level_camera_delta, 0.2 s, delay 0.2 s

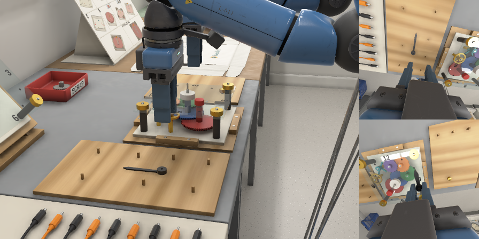R 31 307 1040, 0 100 1, 22 -1 98, 17. L -30 317 756, 0 100 1, 22 -1 97, 34. Base. Camera 440, -1 40 91, 100 1 0

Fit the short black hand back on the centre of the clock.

R483505427499501500484 L490561476499500500500 B500500500
